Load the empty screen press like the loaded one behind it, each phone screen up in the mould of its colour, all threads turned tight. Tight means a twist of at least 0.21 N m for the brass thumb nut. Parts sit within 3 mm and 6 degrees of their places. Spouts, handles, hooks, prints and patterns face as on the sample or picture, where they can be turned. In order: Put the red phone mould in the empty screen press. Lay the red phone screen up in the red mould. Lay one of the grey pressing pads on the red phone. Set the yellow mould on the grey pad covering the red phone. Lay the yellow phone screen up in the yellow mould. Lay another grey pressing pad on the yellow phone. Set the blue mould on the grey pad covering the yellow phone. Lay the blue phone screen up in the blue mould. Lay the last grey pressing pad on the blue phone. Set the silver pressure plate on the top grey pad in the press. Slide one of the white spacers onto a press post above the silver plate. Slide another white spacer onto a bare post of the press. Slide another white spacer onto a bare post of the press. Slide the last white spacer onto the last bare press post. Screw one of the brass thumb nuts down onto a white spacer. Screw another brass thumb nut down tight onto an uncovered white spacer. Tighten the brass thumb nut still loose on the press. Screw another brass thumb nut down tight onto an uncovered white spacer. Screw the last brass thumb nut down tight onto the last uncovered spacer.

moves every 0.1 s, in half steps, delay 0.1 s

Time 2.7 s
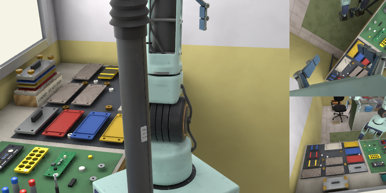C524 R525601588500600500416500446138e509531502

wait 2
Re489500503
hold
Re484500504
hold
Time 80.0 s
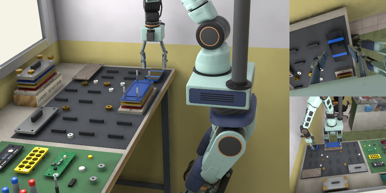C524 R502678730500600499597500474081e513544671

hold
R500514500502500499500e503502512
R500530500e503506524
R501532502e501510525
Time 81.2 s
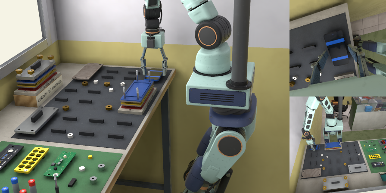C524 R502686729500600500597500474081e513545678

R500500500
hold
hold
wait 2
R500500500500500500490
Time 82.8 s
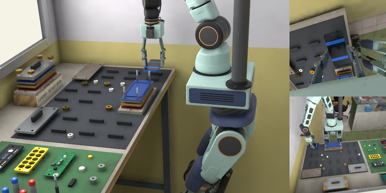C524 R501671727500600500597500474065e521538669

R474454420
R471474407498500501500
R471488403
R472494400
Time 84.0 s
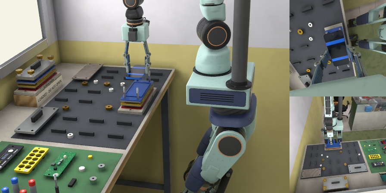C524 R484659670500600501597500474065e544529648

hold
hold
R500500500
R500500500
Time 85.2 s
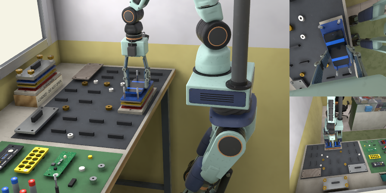C524 R483674667500600500597500474065e530532646

R500506500
hold
hold
R500502500500500500513
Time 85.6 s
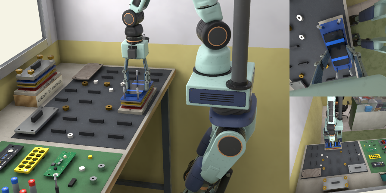C524 R483675667500600500597500474065e528533646

hold
hold
hold
hold
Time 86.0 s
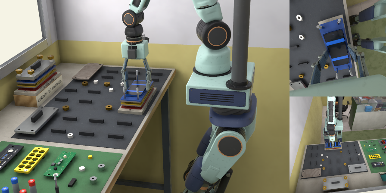C524 R483676667500600500597500474078e528533646

hold
R500476500
R496452505
R485432521
R471428541
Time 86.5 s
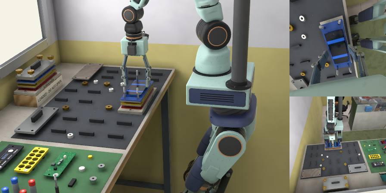C524 R483670668500600500597500474078e533531646

R454448566500502500500
R443478582
R438506587
R437518588502500499519
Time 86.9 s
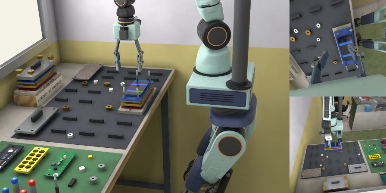C524 R474659681499600500596500473078e532531648

R438522587502502499500
R437522588e416544531
R437522588e423548535
R437522588
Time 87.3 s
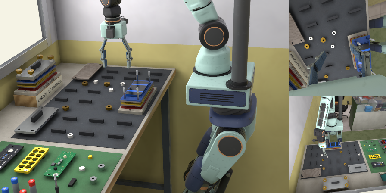C524 R460663699501600499596499473097e512540654

R438522587501502502500
R437522588
R438522587
R437522588
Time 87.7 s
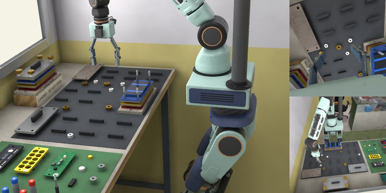C524 R448668716501600499596499472097e498553665

R438522587502502503500
R437522585e462582556
R440522582e466592559
R444524577
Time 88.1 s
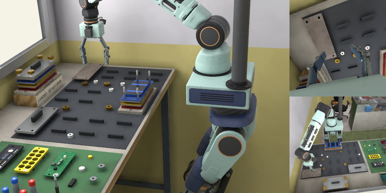C524 R433673738501600500596499471097e488570679

R458520558
R470518539
R480514521
R491510512
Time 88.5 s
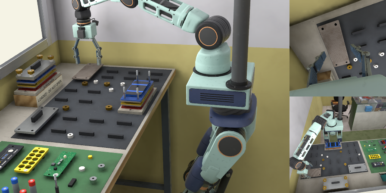C524 R423678751501600500596499471097e484589691

R496506505
R498504501
hold
hold
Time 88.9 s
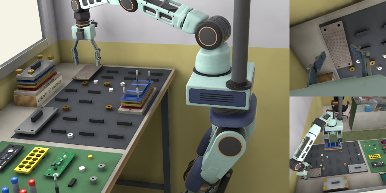C524 R422680752500600500596500471097e484592692

hold
R502516499500496500500
R503530498500494500500
R503534498
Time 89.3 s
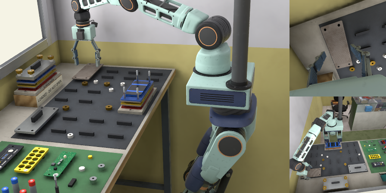C524 R422681752500600500596500472097e484592692

R502526499500498500500
R502518499
R501510502
hold
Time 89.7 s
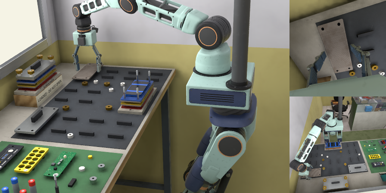C524 R423687752500600500597500474097e484594693

R500502500
R500500500500500500479
hold
R500500500
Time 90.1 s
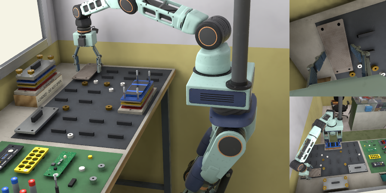C524 R423687752500600500597500474097e484594693

hold
hold
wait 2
R500500500500500500490
hold
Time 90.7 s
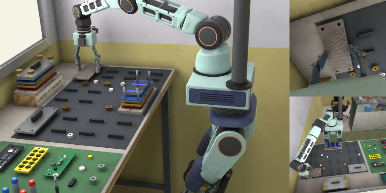C524 R423687752500600500597500474083e484594693

hold
hold
hold
R500480500
R502458496
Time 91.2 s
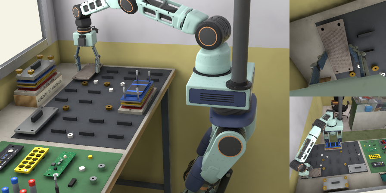C524 R423687752500600500597500474083e484594693

R515438479
R530432458
R546444437
R556468423e521406431
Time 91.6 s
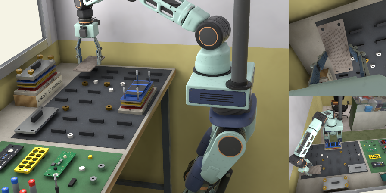C524 R427674746499600500597501474083e486581687

R561480416
R561482416
R562482417
R562482417
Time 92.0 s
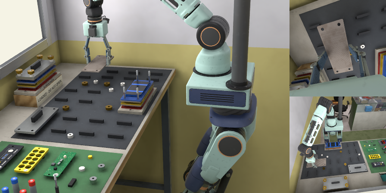C524 R440670728499600501597501474083e493560672

R563482415
R562482417
R559482417e551450450
R558482419e555456452
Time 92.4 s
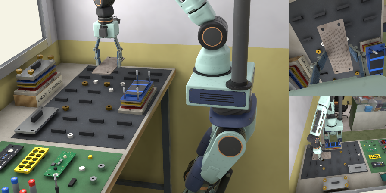C524 R454666710499600501597501474083e505546661

R560482418e562458460
R562480417
R557480418
R558484419
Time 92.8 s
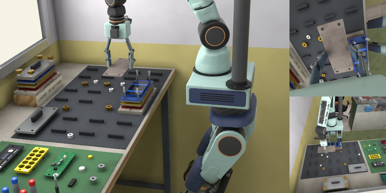C524 R467662692499600501597501474083e519536651

R560486418
R557490421
R548502433
R537512449
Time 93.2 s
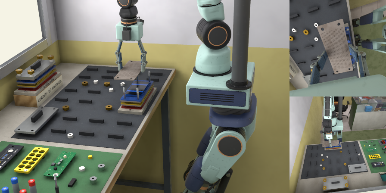C524 R480659674499600501597501474083e538530648

R522518470
R509516488
R502510496
R500502500
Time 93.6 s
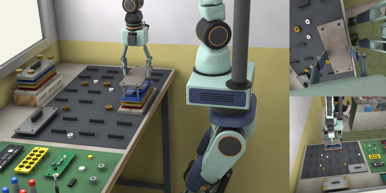C524 R484663669500600500597500474083e541529647

hold
hold
R497506499
R497514499
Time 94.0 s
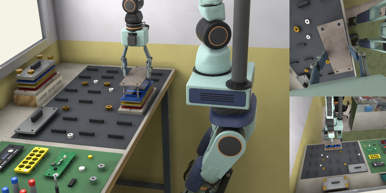C524 R484663669500600500597500474083e541529647

R500516500
R500520500
R500530500
R500542500
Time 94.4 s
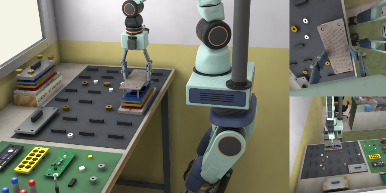C524 R484666669500600500597500474083e537530647

R500538500
R500526500
R500516500
R500508500
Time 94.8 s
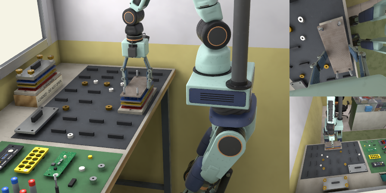C524 R484675669500600500597500474083e529532646

hold
hold
R500502500500500500513
hold
hold
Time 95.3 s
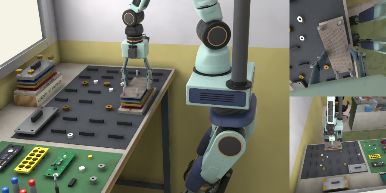C524 R484675669500600500597500474084e528533646

hold
hold
hold
R500478500
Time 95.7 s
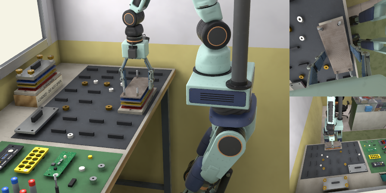C524 R484676669500600500597500474096e527533646

R497454499
R483434492
R465428484
R436456472
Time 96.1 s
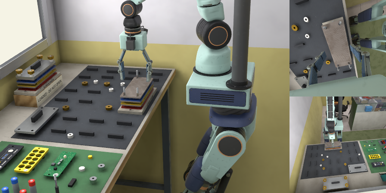C524 R481664667500600500597500474096e536530646

R413492462
R399512459e419526468
R401514457498500501460e420530465
R401514457499500503460
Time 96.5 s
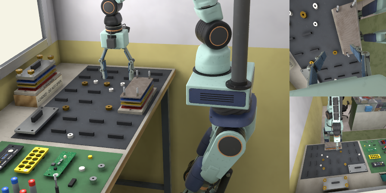C524 R463662659501600500597499474096e528533642

R401516457499500503460
R401516457500500500460
R402514459500500500460
R401514457499500503469
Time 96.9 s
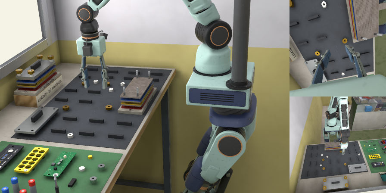C524 R441665650501600500597499474054e511541636

R401514457
R401514457
R400514460
R402514459e439570481
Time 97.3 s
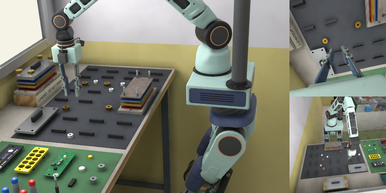C524 R422668641501600500597499474030e496553631

R403514461
R408514461
R415512465
R432510474
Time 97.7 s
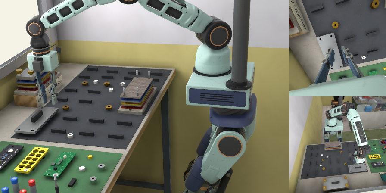C524 R399671631501600500597499474030e483570628

R451506481
R469502488
R483500492
R491502496
